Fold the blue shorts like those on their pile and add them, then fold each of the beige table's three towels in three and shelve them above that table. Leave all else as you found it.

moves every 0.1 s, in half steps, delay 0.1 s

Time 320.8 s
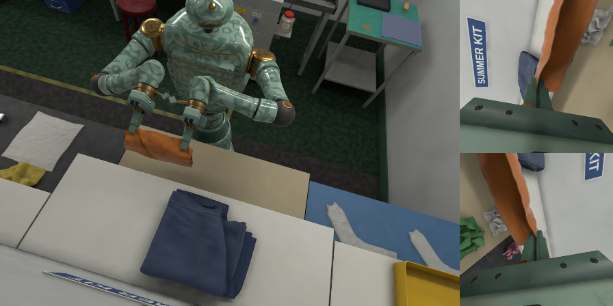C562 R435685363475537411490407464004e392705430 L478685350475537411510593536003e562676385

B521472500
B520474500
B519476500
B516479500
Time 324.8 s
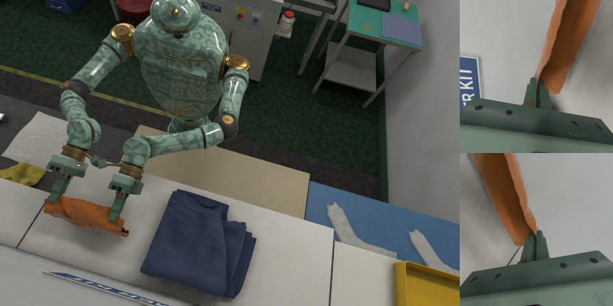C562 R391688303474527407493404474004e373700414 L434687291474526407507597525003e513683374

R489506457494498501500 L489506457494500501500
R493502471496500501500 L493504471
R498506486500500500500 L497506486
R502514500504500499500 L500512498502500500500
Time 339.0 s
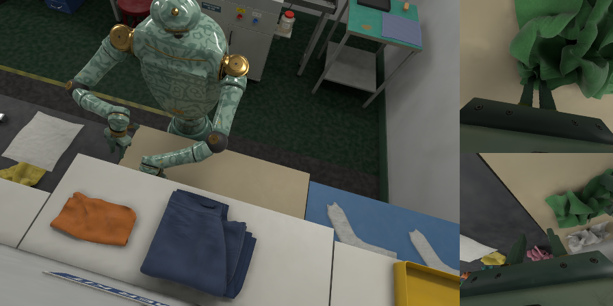C562 R397769383476591465583500444043e354733446 L442797360499600498415500552012e509718378

L499504502500500500494
hold
L500504500
hold
hold
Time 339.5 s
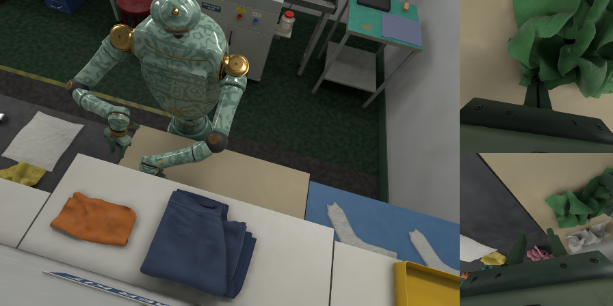C562 R397769383476591465583500444043e354733446 L441797361499600499415500552002e508718379

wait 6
L503504503
L511504512
L517504518
L520502522
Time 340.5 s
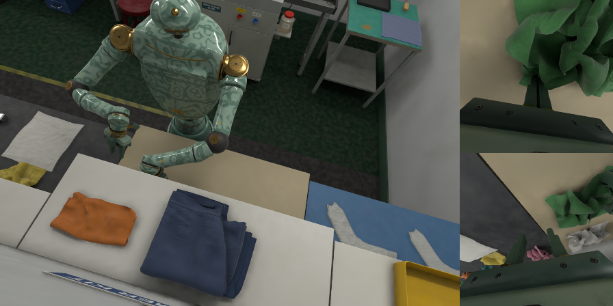C562 R397769383476591465583500444043e354733446 L442797362498600498415500552002e509718378

L522504523
L521504524
L521504524
L521504524
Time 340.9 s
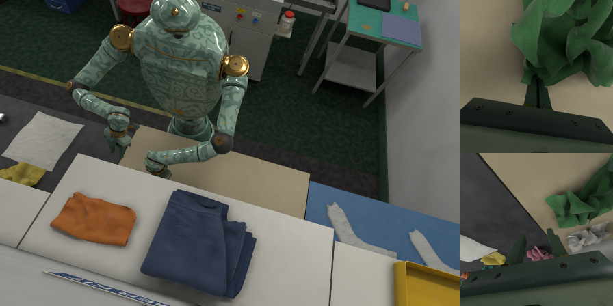C562 R397769383476591465583500444043e354733446 L446797366498600498415500552002e514718377

L521504524
L521504524
L521504524
L522504523
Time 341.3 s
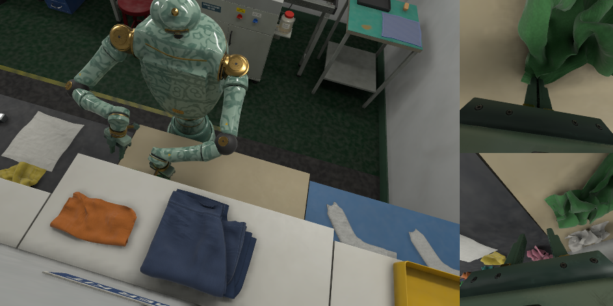C562 R397769383476591465583500444043e354733446 L450797370498600498415500552002e518718377

L522504523
L522504523
L518504520
hold
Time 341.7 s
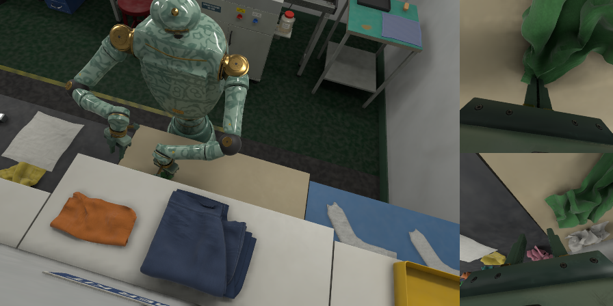C562 R397769383476591465583500444043e354733446 L453797374498600498415500552002e522717376

L506504507501500498500
hold
hold
hold
R509504494498498500500 L505498503500502500511
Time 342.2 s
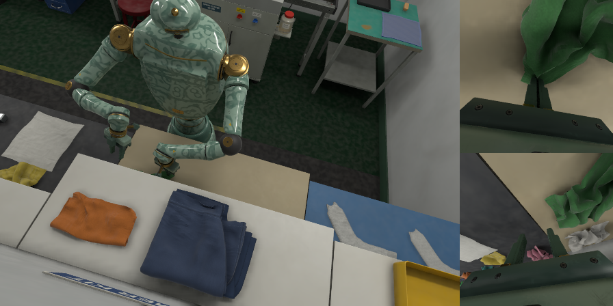C562 R397769383476591465583500444043e354733446 L454797375499600498415500552002e523717376

R518508483496494501500 L507492502498506500522
R526510473496492501500 L504486499495508503500
R532512465497490503500 L504484499495508503506
R534512456495488503500 L503486497495508503500
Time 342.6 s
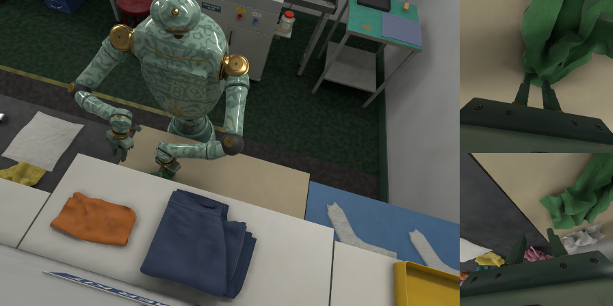C562 R401771379477590462585500448043e359735442 L455795375497600495417500556030e525716376

R535512450494488501500 L503488497493508504507
R536510445494490501500 L504490499493508506500
R536508445494490501500 L504492499493508506505
R536506447495488503500 L504492499493508506500
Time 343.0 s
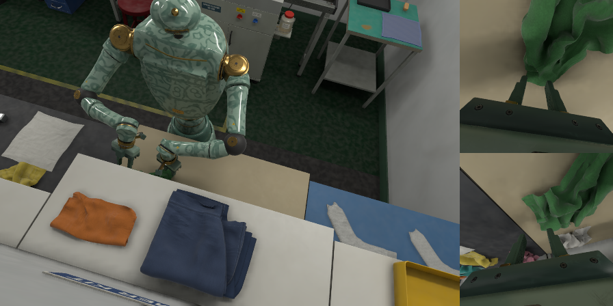C562 R408773369479588458589500454043e364737437 L455793375494599491420500560037e528715375

R538506447494488501500 L502494500495508503500
R539506449496492501500 L502496500495506503500
R539506451500494500500 L502496500
R543506450500492500500 L502496501497502503500
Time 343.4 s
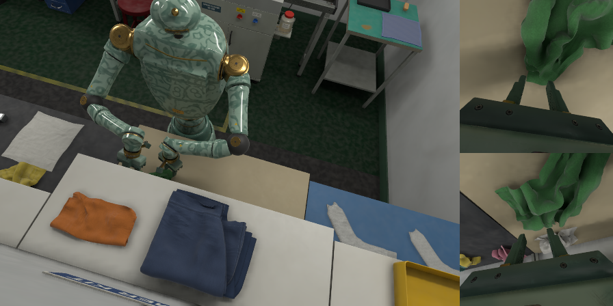C562 R416775358480587454592500461043e373737430 L456791374490599487423501564042e530715375

R543506450500492498500 L502496501495502505500
R541508452500494498500 L502498501495502505500
R539508453500494498500 L502498500497502503500
R540512455504494499500
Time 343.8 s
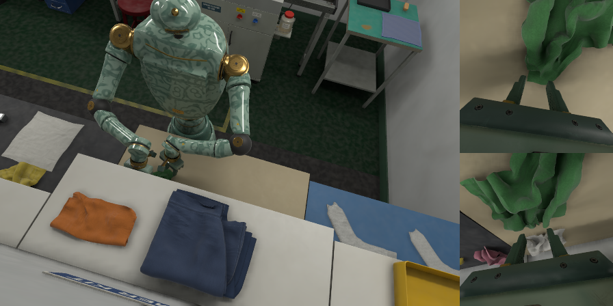C562 R424777347483587454594500466043e383735423 L456791374487598485424500565042e532715376

R537516458506496499500 L500498500498502500500
R532522465505496497500
R527524470505496497500
R521522478505498497500
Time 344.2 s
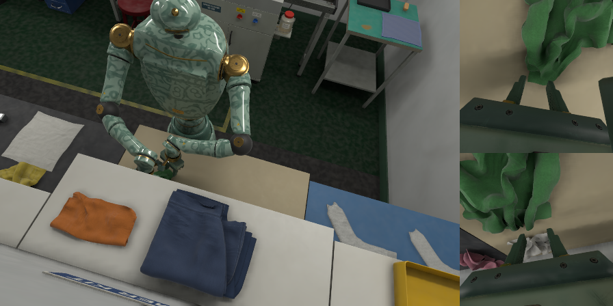C562 R432781338485589457595500469043e394732417 L457791374486598483425501566042e533715376

R515516486
R507508494502500500500 L500500502
hold
hold
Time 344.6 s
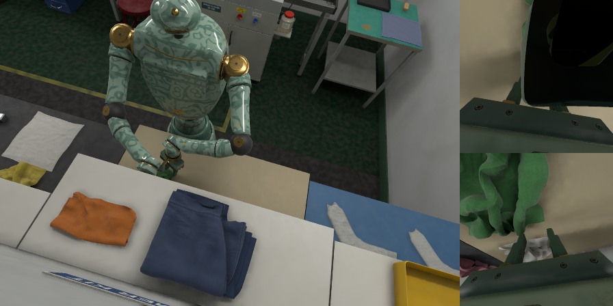C562 R435784334487591460595500470043e400730415 L457791374486598483425501566042e533715376

hold
R503506497501500498500 L500500500
R505512497503500497497 L500502498502498500500
R507516494504498499500 L499504496502496500500
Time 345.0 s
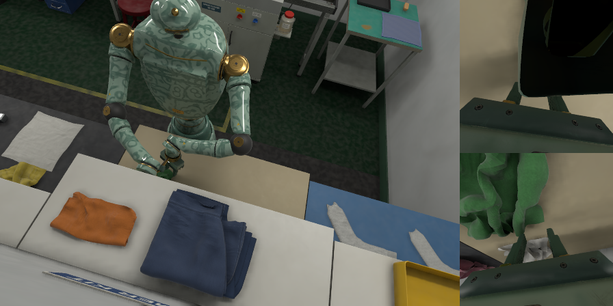C562 R436785334488591461595500470043e401730415 L457791374486598483425501566042e533715376

R507522494506498499500 L500506494502494500497
R505526495507498496500 L500510494504494499497
R503528495507498496500 L499512496504494499500
R501526496510498498500 L497512497503494497500
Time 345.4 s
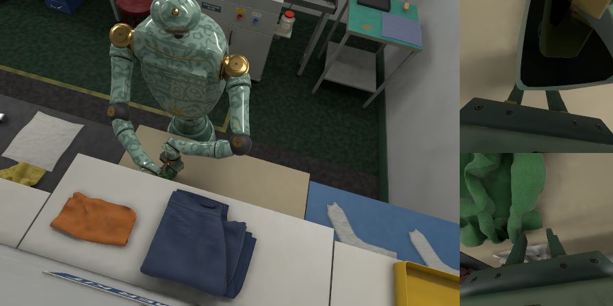C562 R437791333490593465596499471040e406729414 L457793373487598485422499563039e532716376

R498524499510498498500 L498512499503496497500
R498518500508498498500 L500510500503498497500
R499512502506498499500 L500506500
R498504500 L500502500
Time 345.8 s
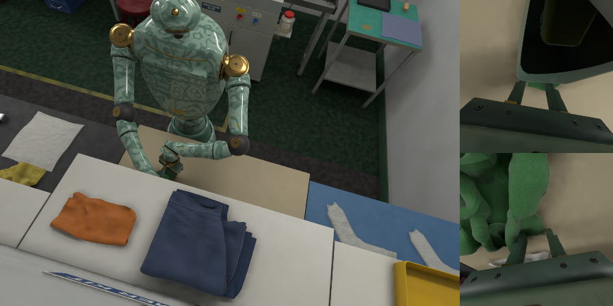C562 R436796332492595471596500473040e412727413 L456795372490599488421499561039e530717376

hold
L500500502
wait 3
R500500502 L500500500
R500502502 L500502500
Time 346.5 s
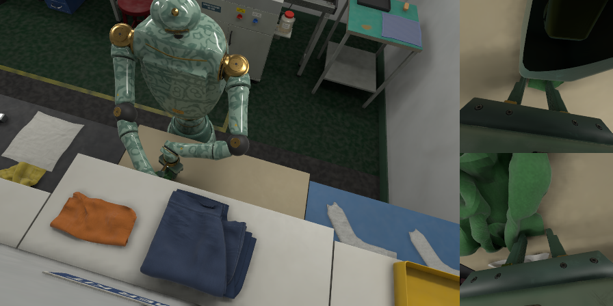C562 R436796332492596471596500473040e413727413 L456796372490599488421499561039e530718376

R500502500 L500504500
L500504500
R500500500 L500504500
R500502500 L500504500
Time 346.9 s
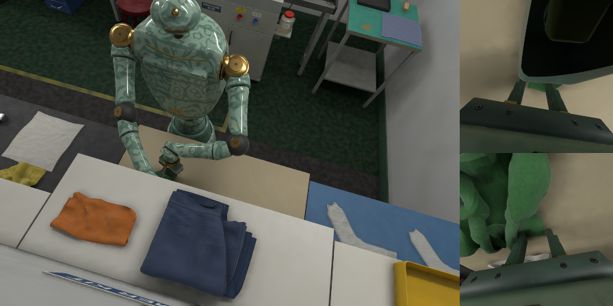C562 R436796332492596472596500473040e413726413 L456796372490599488421499561039e530718376

R500504498
R500504498 L500504500
hold
R500502500
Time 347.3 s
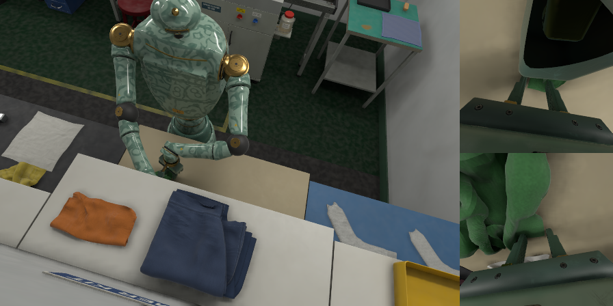C562 R436797332492596472596500473040e415726413 L456796372490599488421499561039e530718376

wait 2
R498502500500500498494 L498504500500500500494
L497504503502500501500
R498502500500500500492 L497504503502500501491
R498502500
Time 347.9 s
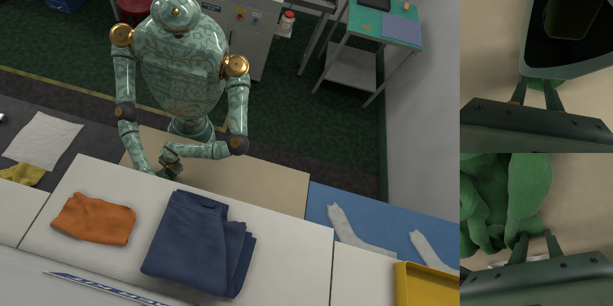C562 R436797332492596471596499473034e414726413 L456797372489599489421498561032e530718377

R498502500500498500492 L498504500500500500492
R496504501
R496504501500500498493 L498504500498500500494
hold
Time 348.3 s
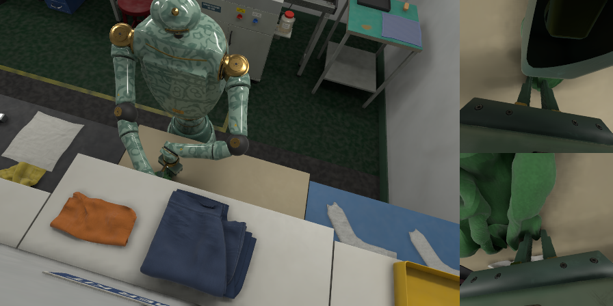C562 R436797332492596471596500474019e414727413 L455797373489599490421497561018e530719377

R498504500500500500496 L498504500500498498494
R496504501
R498504500500500500495 L498504500500500500500
R496504501 L497504503
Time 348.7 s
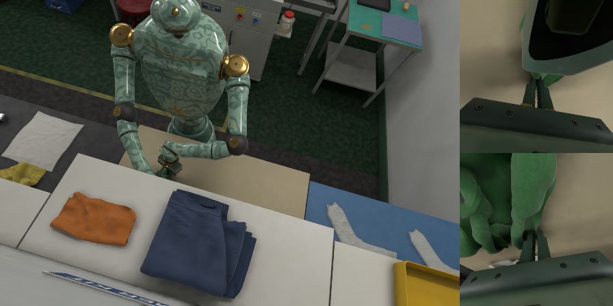C562 R435797332492595471596500473006e413727413 L455796373489599489420498561006e529718377

hold
R496506501
hold
L499504502502500500495
hold
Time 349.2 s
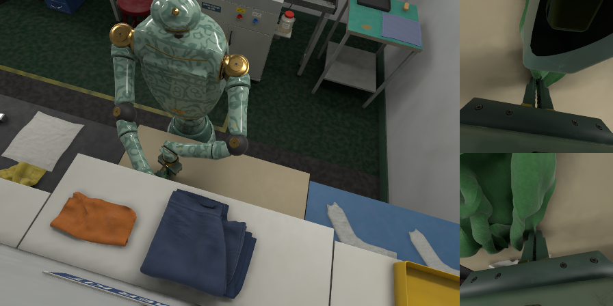C562 R435797332492595471596500473002e412727413 L455796373489599488421498561006e529719377

hold
hold
hold
R498498509496504501500 L501496510498498500500
R501488518491508504500 L503488520496496501500
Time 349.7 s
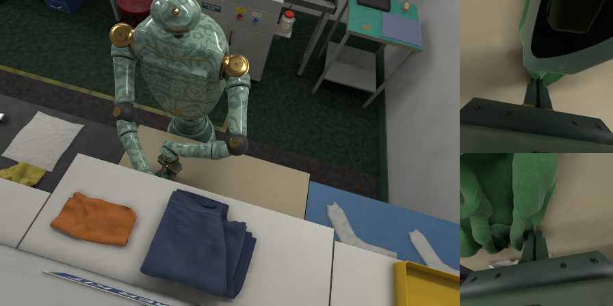C562 R435797332492595471596500473002e412727413 L455796373489599489420498560003e529719377

R501472529487512505500 L509472527496492499500
R504460538485518504500 L515462533496492499500
R502452549490524501500 L521454540497504495500
R500450558497530497500 L525450543498516492500
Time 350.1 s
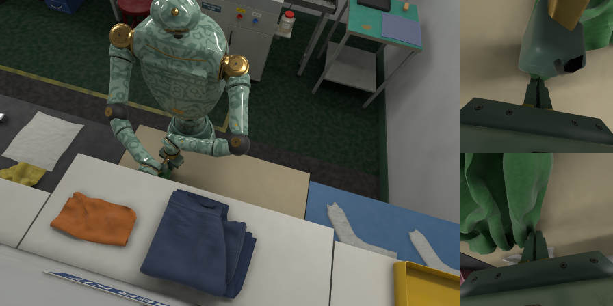C562 R435791339486592463593499463002e401733417 L457790379489598485418500557003e531716376

R495446561499532494500 L528446544499520490500
R489444563498532492500 L531444542499522490500
R486442559500532492500 L529444534501522487500
R485442553500532492500 L525444525501522487500
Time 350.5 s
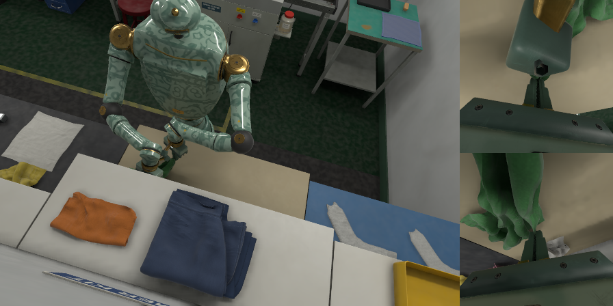C562 R434779352483592464582493443002e394738421 L463779388493599485427505569003e533708374

R485442545499532490500 L519442512497522488500
R485442537499530488500 L516440500495524489500
R485440531498530486500 L513438493493524489500
R485438529498530484500e462468489 L512438489491524490500
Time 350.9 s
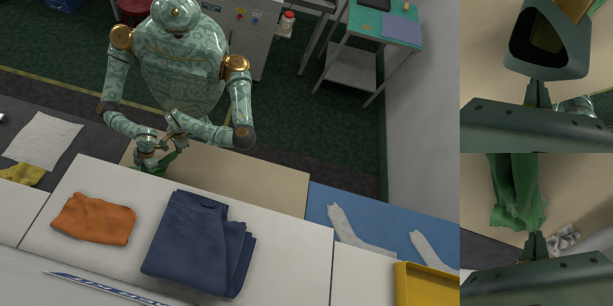C562 R431767361483593467567486427002e389739424 L467766390499599483441513580003e533697372

R482436527498528484500e442440482 L512438489491524490500
R482436525497528482500e435424480 L509436487491524490500
R484436525497528482500e443428486 L509436485491524490500
R483436523497528482500e454436491 L509438485491524490500
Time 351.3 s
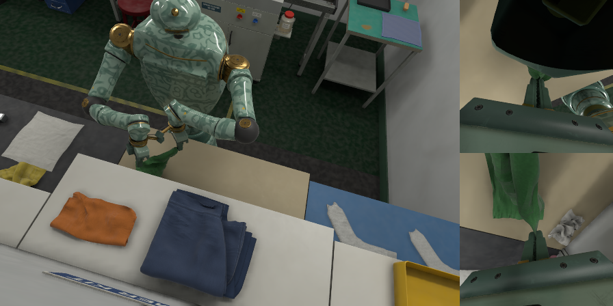C562 R427753366487593467548476415002e379729421 L469753387502597477457522587003e533685372

R485436522497528482500e462442495 L506438484491524490500
R487436522498528484500e464442497 L504440484491524490500
R488438519494528485500e469444500 L501440481490524492500
R490438517489526488500e471446501 L501440479486526495500
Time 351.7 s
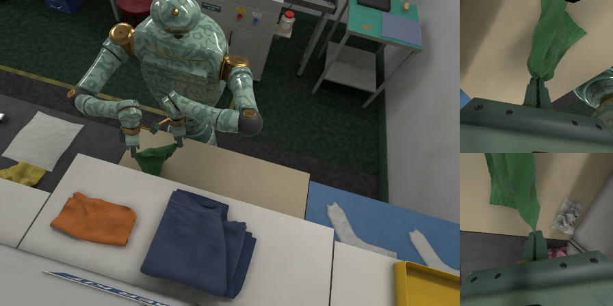C562 R424740371491594466526469409002e370716420 L470739384504595470475530592003e534675374

R490440517487524491500e474446503 L498440478485528498500
R490440517485524491500e474444505 L497442474483528498500
R489440515483526492500e480444503 L496442468483528498500
R491442515483526492500 L493444467483528498500
